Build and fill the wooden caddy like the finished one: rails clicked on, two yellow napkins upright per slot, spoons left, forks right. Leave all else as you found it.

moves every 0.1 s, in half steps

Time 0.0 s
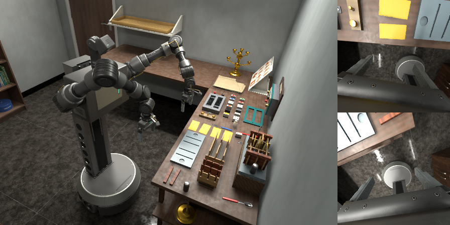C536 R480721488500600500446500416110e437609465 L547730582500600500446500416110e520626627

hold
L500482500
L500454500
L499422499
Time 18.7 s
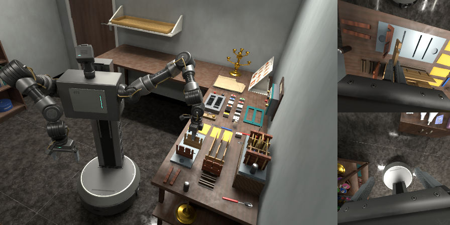C536 R375730444500600500400500504110e333619470 L550727494500600500541500591005e531624544

L472590569
L479574550
L487554529
L493540513
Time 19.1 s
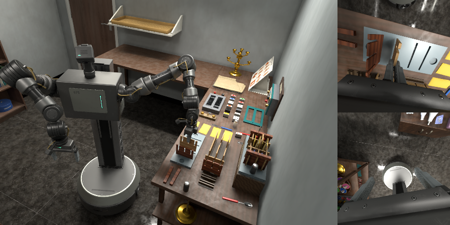C536 R375730444500600500400500504110e333619469 L546742503500600500541500591005e535631549

L498522504
hold
hold
hold
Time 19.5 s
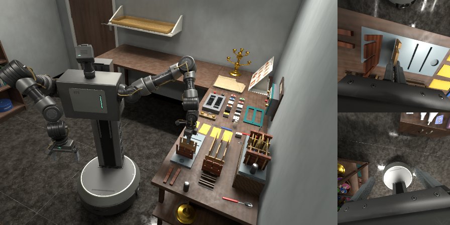C536 R375731444500600500400500504110e333618470 L546744503500600500541500591005e536633549

hold
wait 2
L500500500501500501500
L500500500503500503500
L499502499501500504500
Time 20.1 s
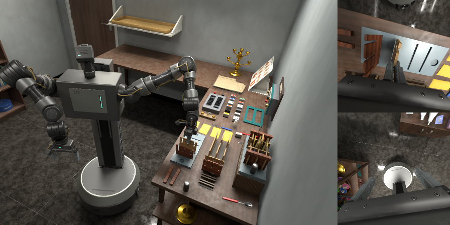C536 R375730444500600500400500504110e333618470 L546744503499600501541500591005e536633548

L500502497503498506500
L500504497
L500506500
L500510500
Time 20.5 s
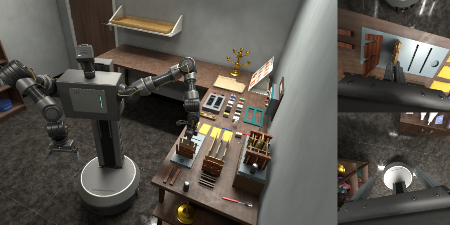C536 R376731444500600500400500504110e333618470 L546745502496600502540499592005e537634547

L503508500
L506504497
L504502499499500499500
L500504500499500496500
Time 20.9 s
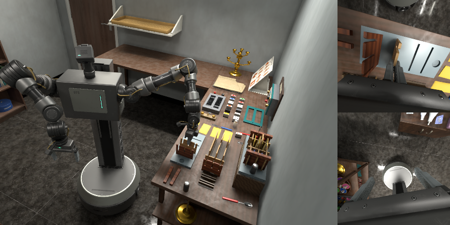C536 R375731444500600500400500504110e333618470 L547746502497600502540500592005e537635547

L496506501497500494500
L496508501497500491500
L496508501
L497508503
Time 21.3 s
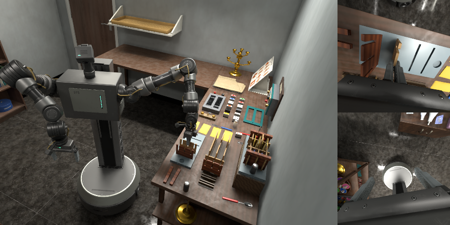C536 R375731444500600500400500504110e333619470 L546747502501600500540499592005e537635547

L499506501
hold
L500500500
hold
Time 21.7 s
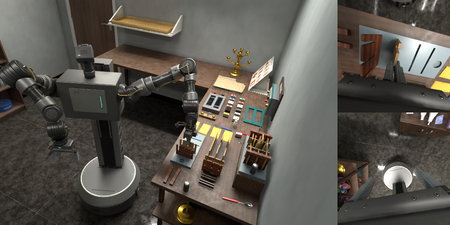C536 R375731444500600500400500504110e333619469 L546747502501600500540499592005e537635547

hold
hold
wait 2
L499500496507500496500
L496500493513500493500
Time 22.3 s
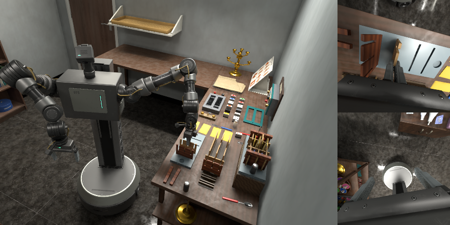C536 R375730444500600500400500504110e333619470 L546747502502600502540498591005e538635546

L495500491516500493500
L495502491514500495517
hold
L499500499503500497500
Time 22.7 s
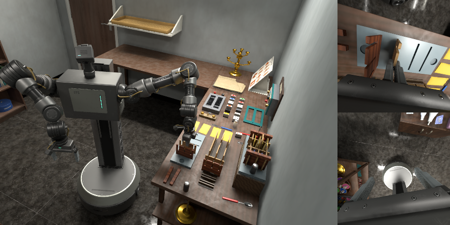C536 R375731444500600500400500504110e333618470 L545747501506599512540487591012e539637539

hold
L500496500
L500476500
L504456496499500501508
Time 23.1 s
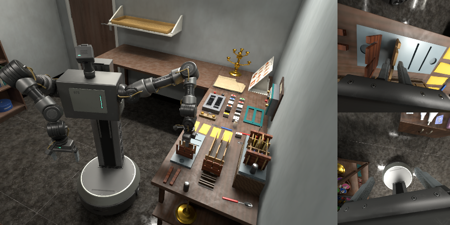C536 R376731444500600500400500504110e333619470 L545746501506599511540487591022e538636539

L526450478
L552460459497500503500
L579480441493500504500
L595494429491500505500
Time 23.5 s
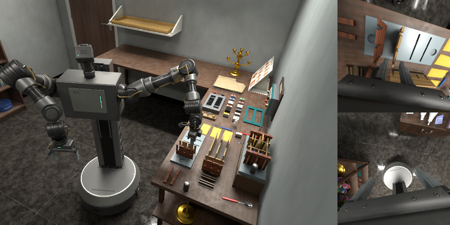C536 R375730444500600500400500504110e333618470 L554738493504600509540490591030e537634537

L601502423491500505500
L598500426491500503500
L589500431491500503500
L579498438493500501500
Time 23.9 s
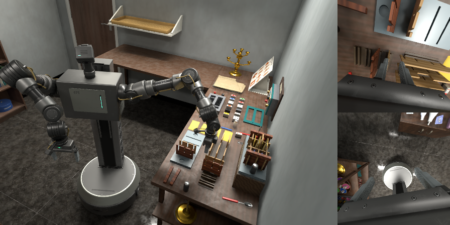C536 R376731444500600500400500504110e333618470 L574738479501600503540497591030e540642524

L562502452494500500500
L543502467496500501500
L522500485497502500500
L507498496
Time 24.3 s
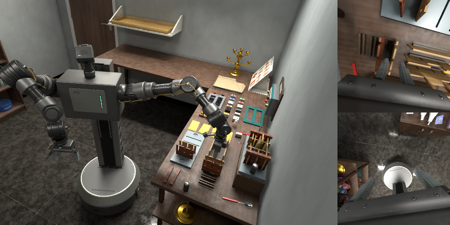C536 R376731444500600500400500504110e333618470 L584738471499600500541500591030e539646513

L499498499499500499500
hold
hold
hold
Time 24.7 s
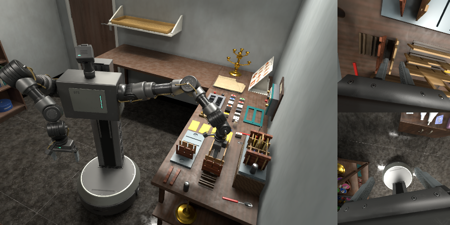C536 R375731444500600500400500504110e333618470 L584738471500600500541500591030e540646514

hold
hold
hold
L500524500
L501546501
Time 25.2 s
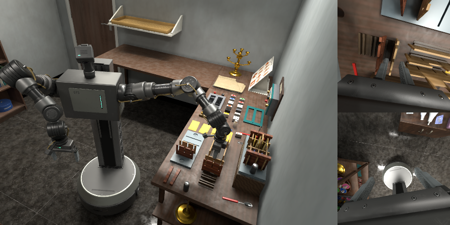C536 R375730444500600500400500504110e333618470 L584741471500600500541500591030e540647514

L501558501503500500500
L500550500
L500530500
hold
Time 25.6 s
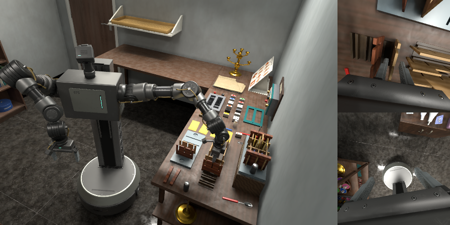C536 R376731444500600500400500504110e333618470 L584749471500600501541499591030e541653512

hold
L499498501500500500470
hold
hold
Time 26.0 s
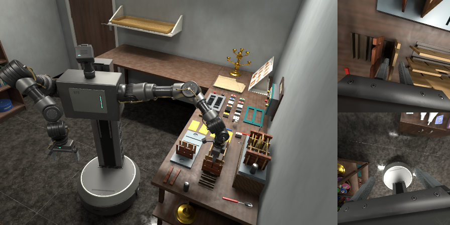C536 R376731444500600500400500504110e333618470 L584749471500600501541499591020e541653512

hold
hold
hold
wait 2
L500474503
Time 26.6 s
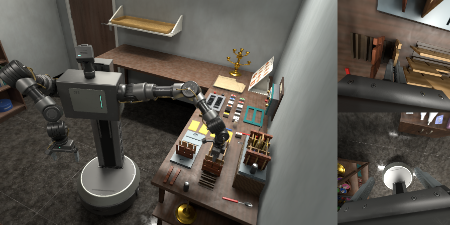C536 R375731444500600500400500504110e333619470 L584749471500600501541500591005e541653512

L497448506500498500500
L485422525
L472408546
L460400566
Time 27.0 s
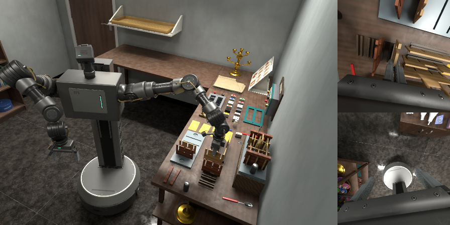C536 R376731444500600500400500504110e333619469 L581736475500600500540500592005e540644520

L454402580500500500500
L444424595e475430613
L437450607e469442621
L432490614e472466621
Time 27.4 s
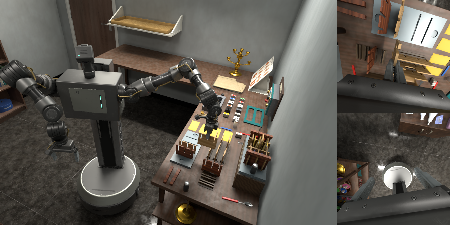C536 R375731444500600500400500504110e333618469 L571720493501600500540500592005e535630542

L434524613
L438560603
L447580586
L459582567
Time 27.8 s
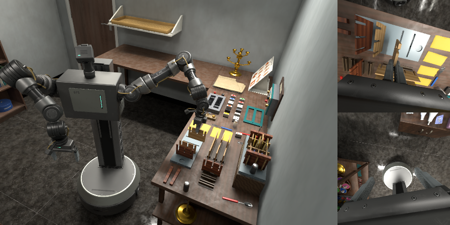C536 R375730445500600500400500504110e333619470 L559730514500600500540500592005e532631563

L469570549
L481554529
L491538514
L498520504
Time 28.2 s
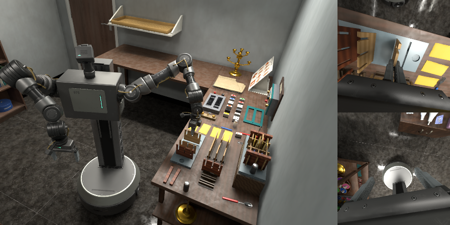C536 R375730444500600500400500504110e333619470 L554741521500600500540500592005e533636567

hold
hold
hold
hold
hold
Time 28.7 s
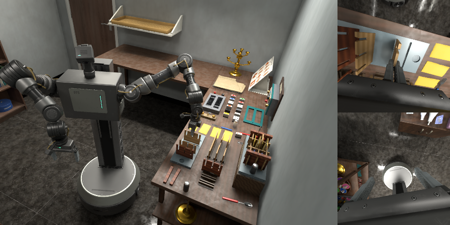C536 R375731444500600500400500504110e333619470 L554743521500600500540500592005e533636567

hold
L497502500500500503500
L497504497501502507500
L497506497503502509500
L500510497
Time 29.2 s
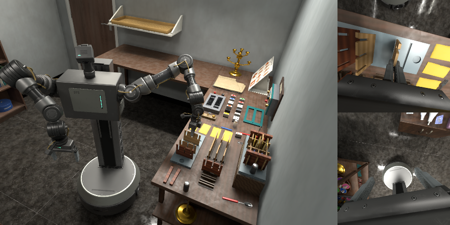C536 R375730444500600500400500504110e333619470 L554744521496600501541500591005e534637565

L500510500
L504508499
L506502497
L504502496500500497500
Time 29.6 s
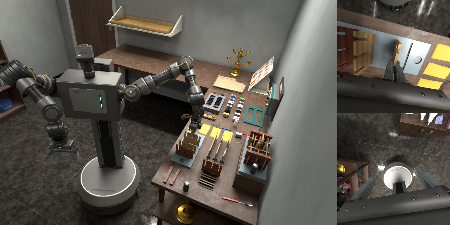C536 R375730444500600500400500504110e333619470 L554746521496600502541500591005e535638564

L499504499497500494500
L496506501496500493500
L496506501496500493500
L496508501
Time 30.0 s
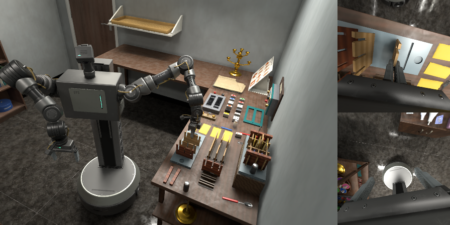C536 R375730444500600500400500504110e333619470 L554746521499600500541500591005e535638566

L497510503
L499508501
L500500500
hold
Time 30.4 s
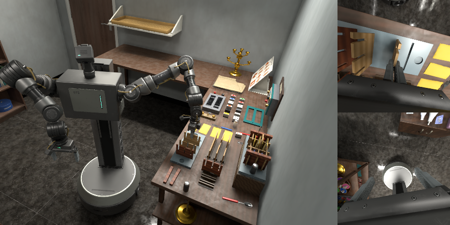C536 R375731444500600500400500504110e333619470 L554747521500600500541500591005e535639566

hold
hold
hold
hold
L497500497507500496500
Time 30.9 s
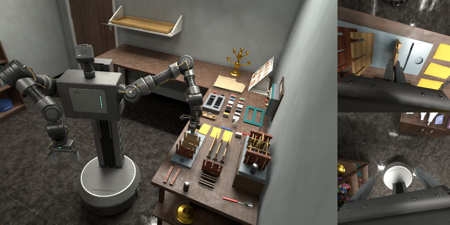C536 R375731444500600500400500504110e333619470 L554747521501600500541500591005e535639566

L496500493513500493500
L493500490517500492500
L496500490514500495517
L497500494509500497500
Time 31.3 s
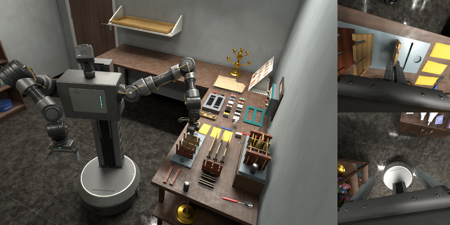C536 R375731444500600500400500504110e333619470 L553747519505599511541488591005e537639558

hold
L500500500499500499500
hold
hold
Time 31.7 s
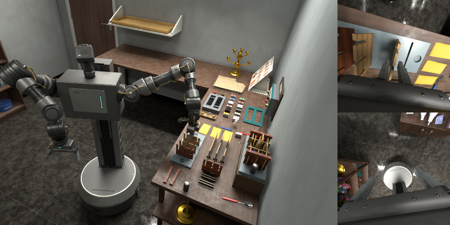C536 R375730444500600500400500504110e333619470 L553747519506599511541488591022e538639557

L497496500
L499476501
L503454494500500500508
L515448466499500501500
